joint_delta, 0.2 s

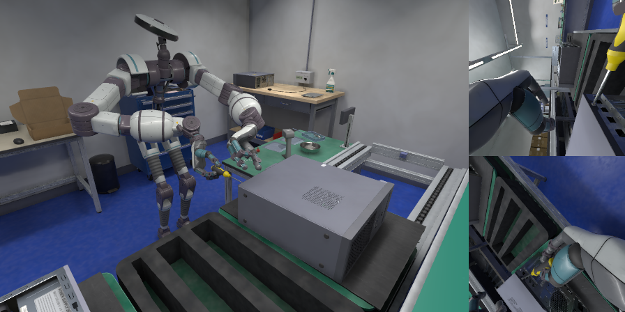R joints 90 50 -85 108 23 -69 -124, 849 -243 1012, 99 8 -7, -3 -34 -94, 14, tips 22 40 153, 34 73 154, 8 75 154. L joints 98 -4 -72 35 -55 20 65, 1054 -261 1109, 83 -28 -48, 13 94 -32, 24, tips 21 -27 153, 22 -89 155, 9 -54 93. Torso joints 495. Base. Camera 1582 -840 1496, -66 63 -41, 69 72 -1

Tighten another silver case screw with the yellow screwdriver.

R500498500496500502499487t502519494i497489496m500493497 L500499502497501502497499t500500500i500500500m500500500 B500500500
